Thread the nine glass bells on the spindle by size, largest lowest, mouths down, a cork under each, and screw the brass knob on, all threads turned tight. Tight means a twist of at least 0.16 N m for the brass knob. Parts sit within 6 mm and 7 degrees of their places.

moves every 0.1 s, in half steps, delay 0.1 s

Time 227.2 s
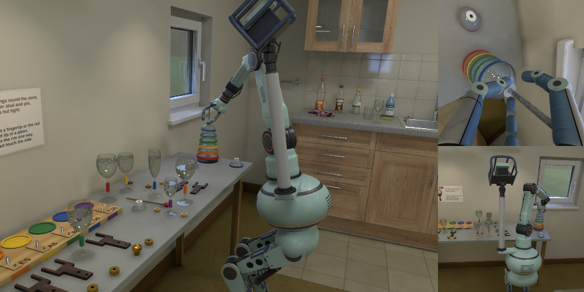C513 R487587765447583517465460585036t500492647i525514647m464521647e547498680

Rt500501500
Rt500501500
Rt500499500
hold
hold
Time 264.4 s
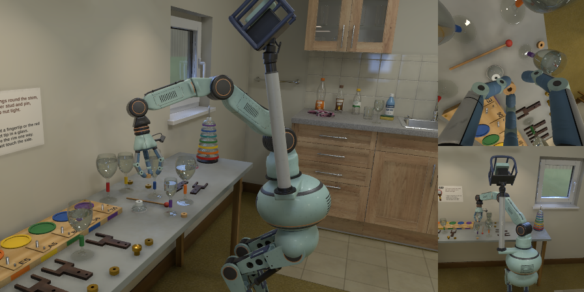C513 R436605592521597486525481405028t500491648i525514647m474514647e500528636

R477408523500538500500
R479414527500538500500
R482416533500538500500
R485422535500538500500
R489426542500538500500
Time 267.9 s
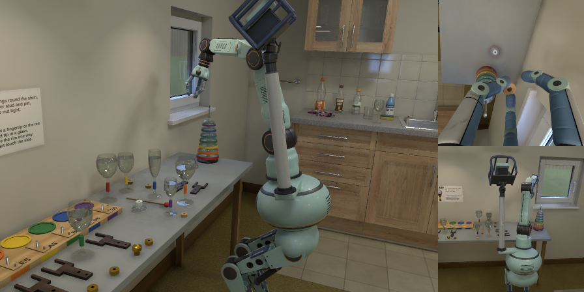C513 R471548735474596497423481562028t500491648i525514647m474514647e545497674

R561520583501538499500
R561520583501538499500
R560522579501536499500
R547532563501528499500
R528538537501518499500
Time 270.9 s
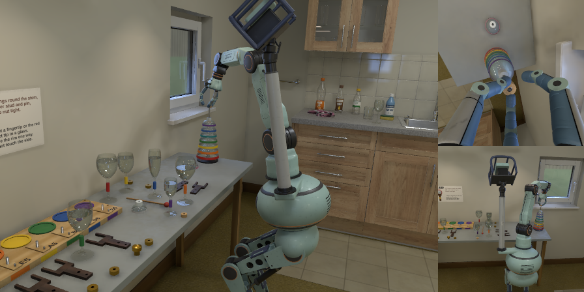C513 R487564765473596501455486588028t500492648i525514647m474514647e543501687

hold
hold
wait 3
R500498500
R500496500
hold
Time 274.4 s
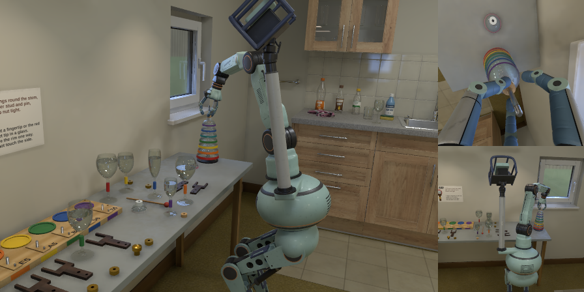C513 R486577765473596501455486588037t500492646i525514647m463521647e542502688

R516486484
R532472465
R539468443500502500500
R535480431499506496500
R511516426497512492500
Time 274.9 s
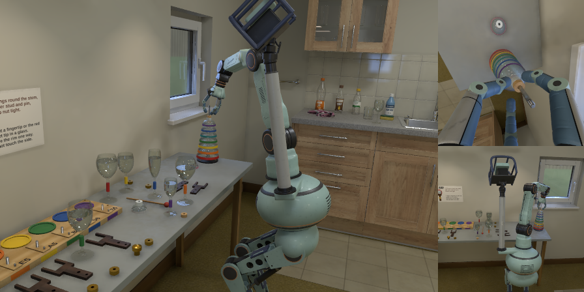C513 R492573758473596501456486589037t500492646i525514647m463521647e546499680

R486550429499516490500
R467572436499522493500
R460580446501524496500
R456584456501518496500
R452586463500508494500
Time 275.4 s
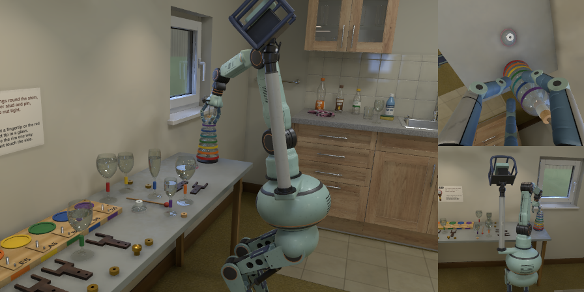C513 R488586741479598505471489595037t500492646i525514647m463521647e549496671

R448586470497496489500
R445588470496486484500
R445588473496480482500
R446584475496478482500
R455570480496480484500
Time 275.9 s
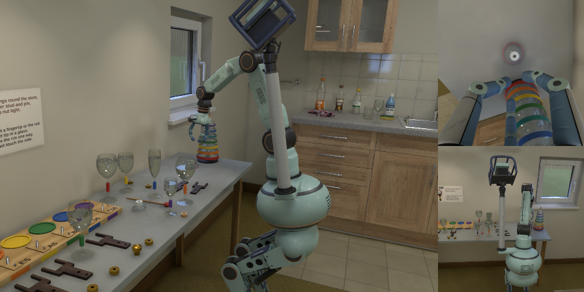C513 R475609732491600503465494593037t500492646i525514647m463521647e535502681

R469550486497484489500
R483526492
hold
hold
hold
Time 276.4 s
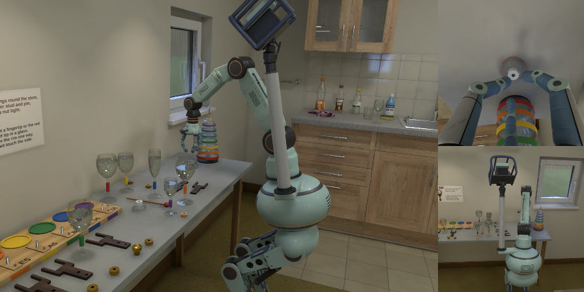C513 R467621729500600500454500589037t500492646i525514647m463521647e525509686

R494524503
R490550504
R490558504
R492550503
R496538501
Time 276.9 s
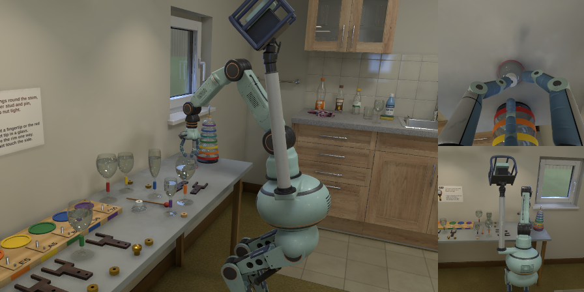C513 R466629730500600500454500589037t500492646i525514647m463521647e521513688

R500526500
R501514501
hold
hold
hold
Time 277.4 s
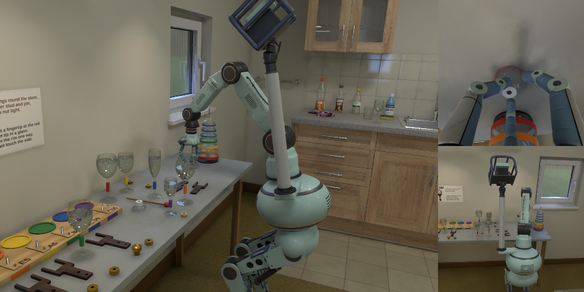C513 R465635730499600500454500589037t500492646i525514647m463521647e518516690

Rm507496500
Rt500501501
Rm507496500
Rm507496500
Rt500500499
Rm507496500
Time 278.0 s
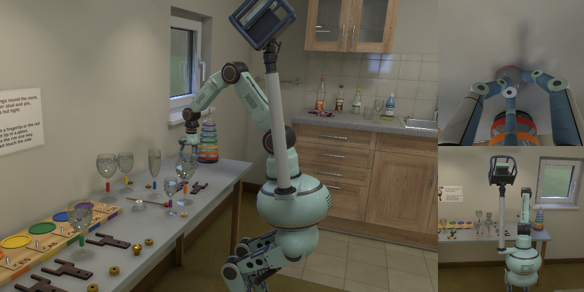C513 R465635730499600500454500589031t500492647i525514647m470517647e518516690

Rt500500498m508496499
Rm509495498
Rt500502498m509495497
Rt500504498
Rt500507498m506494497
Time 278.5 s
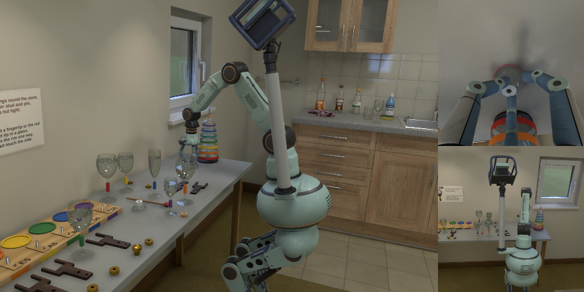C513 R465635730499600500454500589030t500489647i525514647m475516647e518516690

hold
R500494500
R500474500
R501448501500498500500
R503426506500496500500
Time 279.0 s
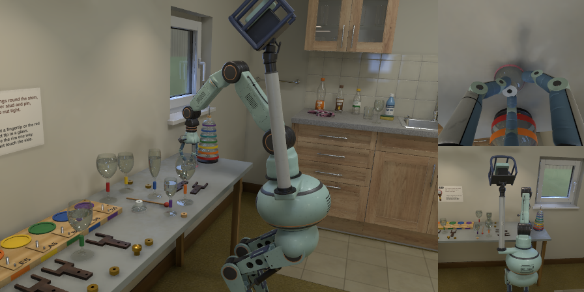C513 R465631730499600500454500589029t500492647i525514647m474517647e519515690

R506414511500494500500
R513408518500490500500
R516402524499486499500
R517400528499486499500
R516400530501488499500
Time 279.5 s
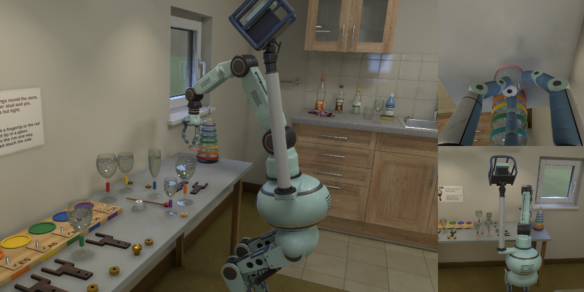C513 R468607735499600500446500584029t500492647i525514647m474517647e528507685

R516400530501490499500
R516400530500492500500
R516402530499494499500
R516402530
R517400531500498500500
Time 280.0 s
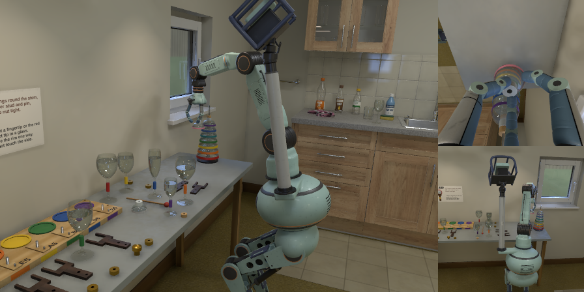C513 R473580742500600500440500580029t500492647i525514647m474517647e534503683

R517402531
R520406537
R524412544500504500500
R533430561499514499500
R538456572500522497500
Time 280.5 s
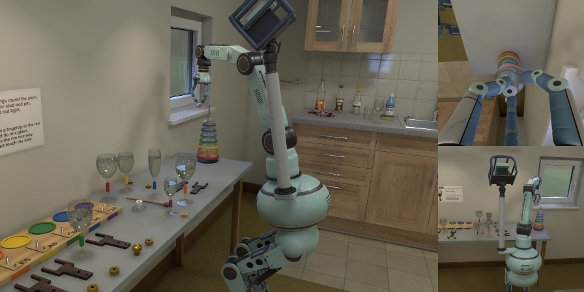C513 R479554753499600500442500581029t500492647i525514647m474517647e536504687

R534498568501522499500
R527534549500518500500
R516546527
R504538507
R500522500
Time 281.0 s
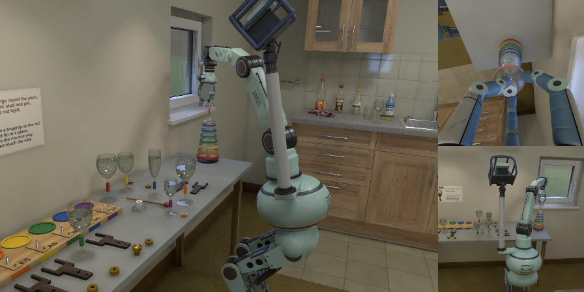C513 R486557766500600499454501589029t500492647i525514647m474517647e535508696

hold
R500502500
hold
hold
hold
R500502497
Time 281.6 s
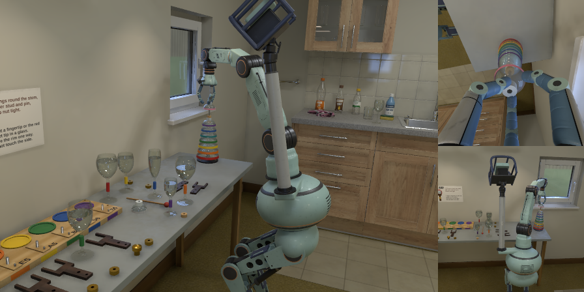C513 R486559765500600499454500589029t500492647i525514647m474517647e535508695

R500506497
R501508499
R500510500
R500512500
R500512500
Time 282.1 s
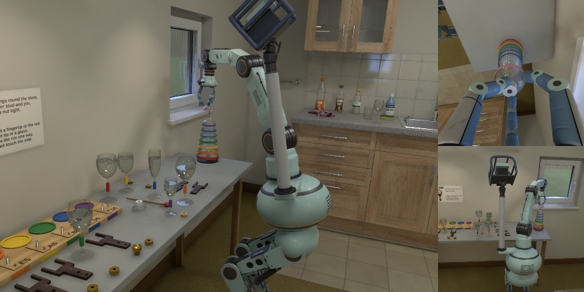C513 R486561765500600499454500589029t500492647i525514647m474517647e535507694

R500510500
R500510500
R500508500
hold
hold
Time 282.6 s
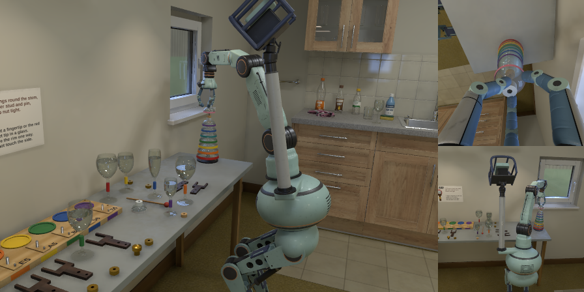C513 R486564765500600499454500589029t500492647i525514647m474517647e535507694

R500504500
R500522500
R500540500
R500538500
R500530500
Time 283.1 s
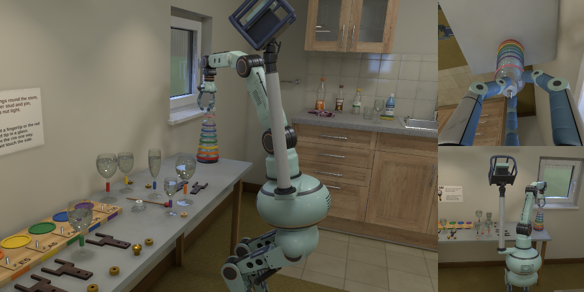C513 R486570765500600499454500589029t500492647i525514647m474517647e535507694

R500522500
R500514500
R500508500
hold
hold
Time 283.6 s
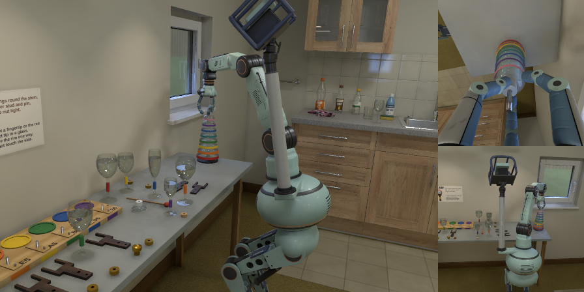C513 R486574765500600499454500589029t500492647i525514647m474517647e535507694

hold
Rt500501499m493504500
hold
Rm493504500
Rt500502500m493504500
hold
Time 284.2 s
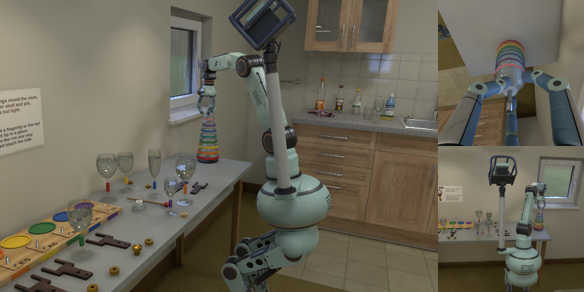C513 R486574765500600499454500589034t500491646i525514647m467521647e535507694

Rm498501500
hold
Rt500502499
hold
Rt500502498
hold
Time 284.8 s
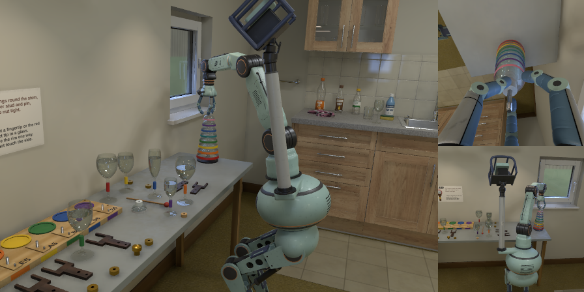C513 R486574765500600499454500589036t500492647i525514647m464522647e535507694

Rt500501498
hold
Rt500501499
Rt500501500
R501498499t500501501
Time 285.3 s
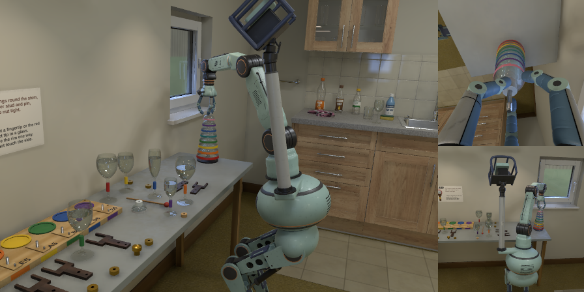C513 R486574765500600499454500589037t500492646i525514647m464522647e535507694

R516486484t500503500
R531472466t500504500
R541462448499500499500t500501500
R539466432499498496500t500499500m499500500
R525486418497496492500t500498500
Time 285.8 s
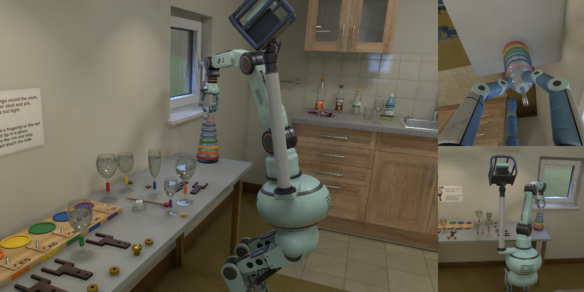C513 R491569758500600499454501589035t500495646i525514647m464522647e539503687

R511504404496494487500t500498500
R503516398494492486500m499499500
R500520398494490486500
R501522397494490489500
R504522397496490493500m499500500
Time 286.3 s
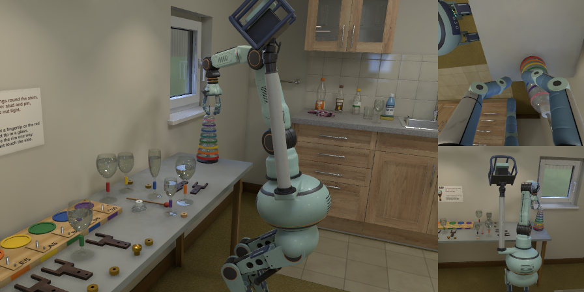C513 R495570733510599497449508585037t500492646i525514647m463521647e547497672

R507522397497488494500
R507522400497488494500
R508522398497488497500
R512522397497488500500
R514522398500488503500
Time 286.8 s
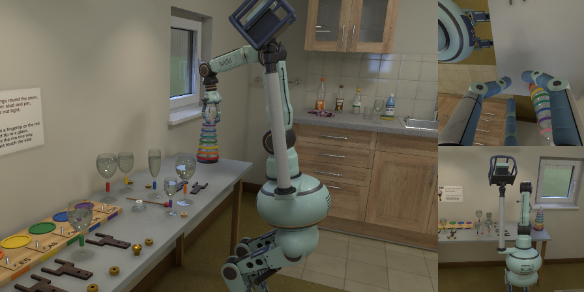C513 R497576705516599497440512579037t500492646i525514647m463521647e558493662

R515522400499486504500
R517522401499486507500
R518522400499486510500
R519524398499486510500
R518524400499486510500
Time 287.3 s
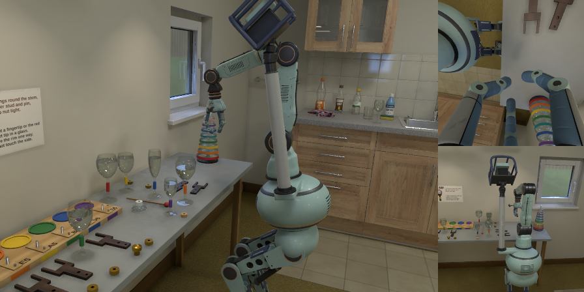C513 R501583678511599500430508571037t500492646i525514647m463521647e574493660

R515526400497488511500
R512528400496488513500
R508528401497488511500
R504530400497488511500
R498534400496490513500
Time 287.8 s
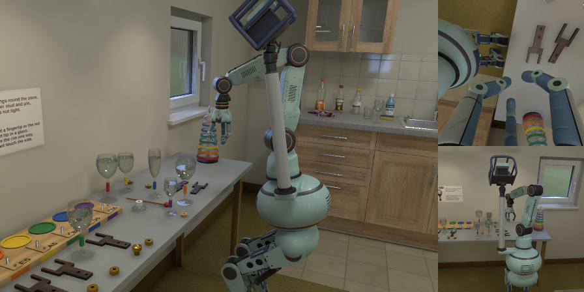C513 R505590651501600501421500562037t500492646i525514647m463521647e581494671

R494536401496492513500
R490536402497492511500
R484538402496492513500
R480540404496494513500
R477542407496496513500
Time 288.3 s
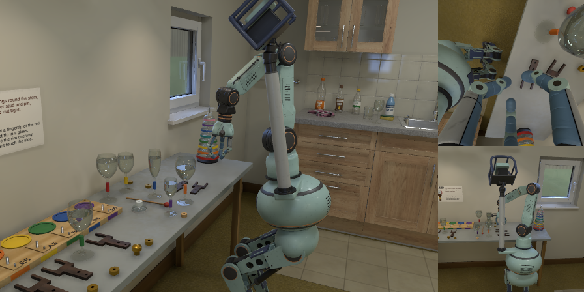C513 R503600625490599499417492555037t500492646i525514647m463521647e566494674

R471544410496496513500
R467546411496496513500
R463548412496498513500
R470538434
R483518466
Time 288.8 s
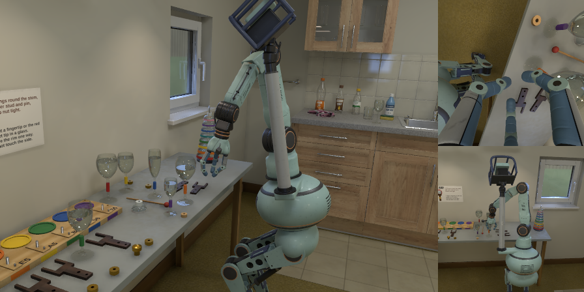C513 R495612601479598497416484552037t500492646i525514647m463521647e547495658

R494504492497500503500
hold
hold
hold
hold
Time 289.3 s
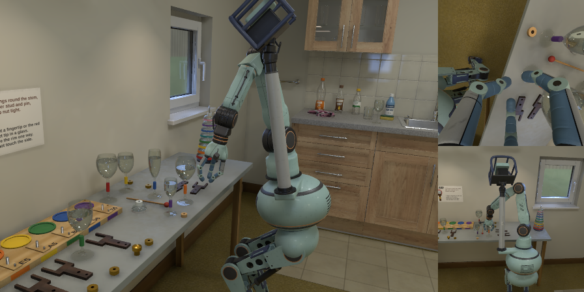C513 R493614596477597496416483552037t500492646i525514647m463521647e544496654

hold
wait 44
B501501504
B503504516
B505509532
B508514547
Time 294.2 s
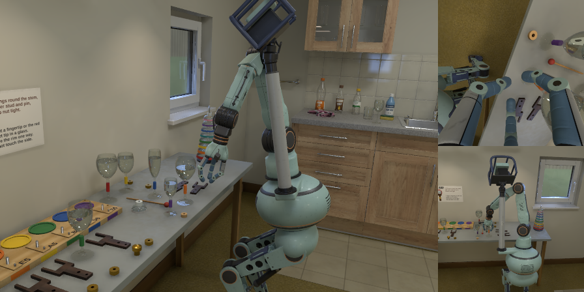C513 R494614594477597495415483550037t500492646i525514647m463521647e543496653

R499500499 B510517559
B511519566
B512520569
B512519567
B510517561
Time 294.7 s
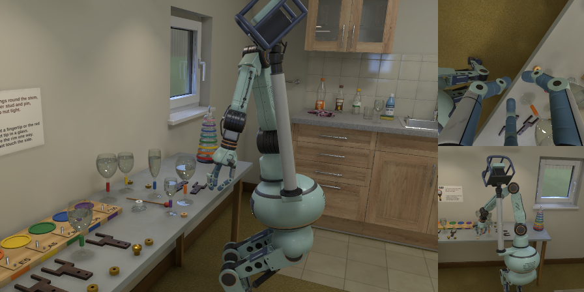C513 R503614572479597490406482529037t500492646i525514647m463521647e538496642

B508514549
B506510535
B503505518
hold
hold
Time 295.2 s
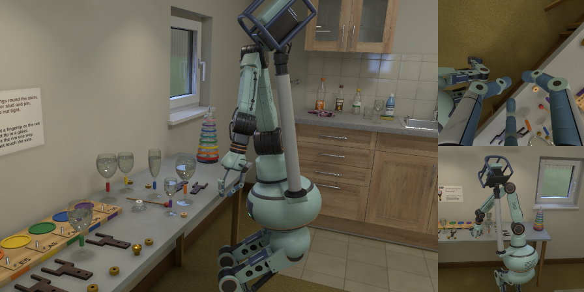C513 R511614561481597487403483515037t500492646i525514647m463521647e535496634

hold
hold
hold
R497498503499502501500
R482494521497508506500
R465490541494516511500
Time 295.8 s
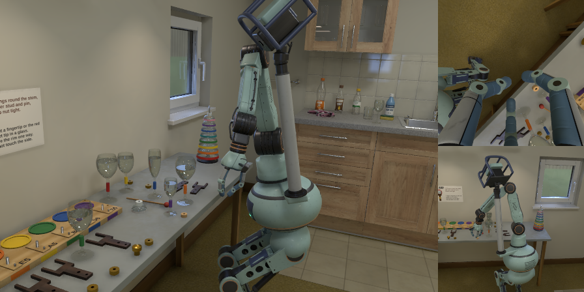C513 R510614561480597487403482516037t500492646i525514647m463521647e535496634

R446498548494526511500
R435510543496532510500
R429524531499536507500
R427536520499538504500
R425548510500538503500
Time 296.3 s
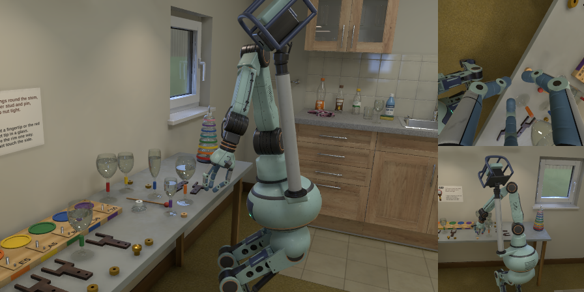C513 R496615572469595489411476540037t500492646i525514647m463521647e535496638

R428554502500536503500
R439550493500528503500
R455540492500522503500
R476524496
hold
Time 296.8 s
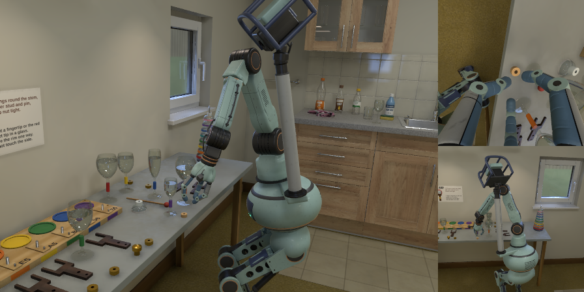C513 R478627573466594498427475564037t500492646i525514647m463521647e524502624

hold
R500500500500500500500
hold
hold
R486520497
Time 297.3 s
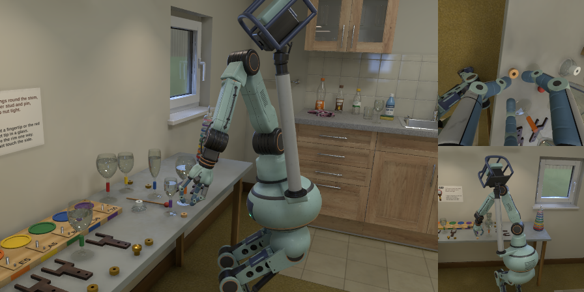C513 R477629573466594499428475565037t500492646i525514647m463521647e523503623

R472540494
R469548494
R476544499
R484534501
R489524503
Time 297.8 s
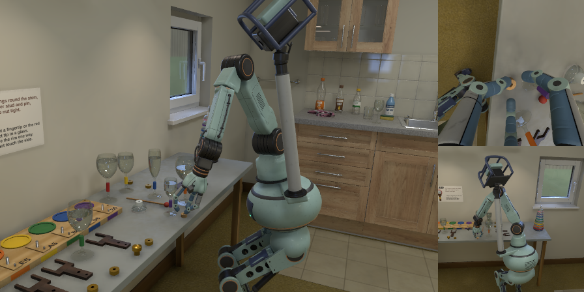C513 R472638572466594499428475565037t500492646i525514647m463521647e517508617

R494512500
hold
hold
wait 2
R501500501
hold
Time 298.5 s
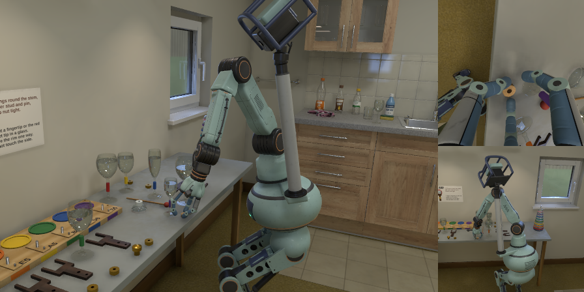C513 R470641572466594499428475565037t500492646i525514647m463521647e514510615

hold
hold
hold
R499502499
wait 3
Rm506497500
hold
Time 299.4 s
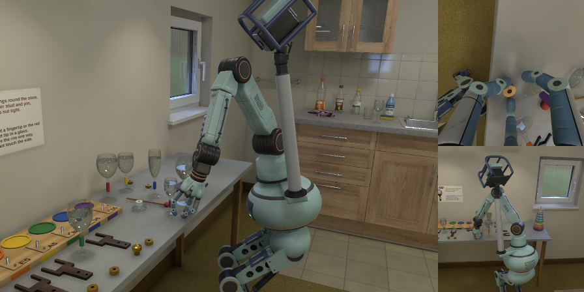C513 R470641572466594499428475565037t500492646i525514647m463521647e514510615

hold
Rm506497500
Rm505497500
Rm505497500
Rm505497500
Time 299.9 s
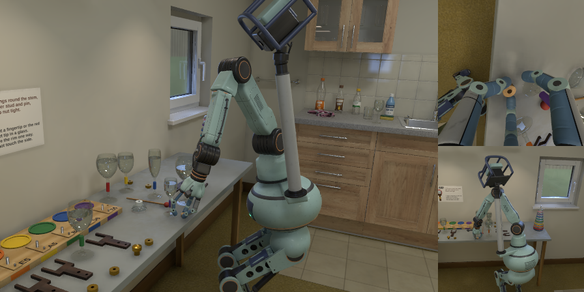C513 R470641572466594499428475565031t500492646i525514647m471517647e514510615

hold
Rm505496499
Rt500501500m507495498
Rm507495498
Rt500502500m507495497
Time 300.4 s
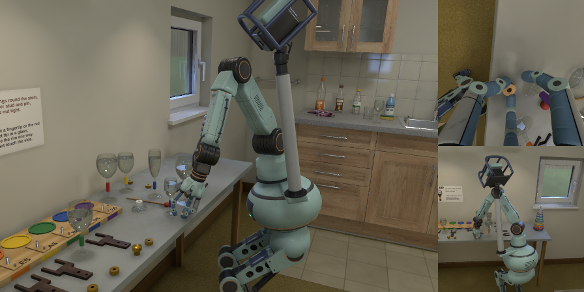C513 R470641572466594499428475565029t500491647i525514647m474515647e514510615

R501496501t500503499
R508474500t500504499
R517450500500498500500
R516430501500488500500
R508420503500478500500
